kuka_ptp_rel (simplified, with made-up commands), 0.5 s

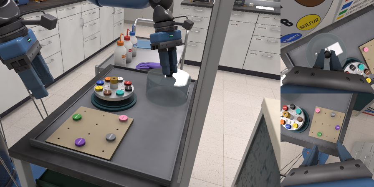R joints 25 -17 137 12 -103 149, 356 -295 155, 33 6 -94, 18 -98 0, 60. L joints -22 42 50 11 -74 149, 675 -72 121, 22 -28 -93, -79 -61 0, 21. Torso joints 833. Base. Camera 591 -760 417, -1 87 -50, 100 5 6

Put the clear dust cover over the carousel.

R: PTP_REL {A1 -0.06, A2 0.10, A3 -0.11, A4 -0.03, A5 -0.02, A6 0.05}
L: PTP_REL {A1 -2.42, A2 -6.50, A3 26.19, A4 -0.07, A5 -19.51, A6 2.88}
L: GRIP(11.6)
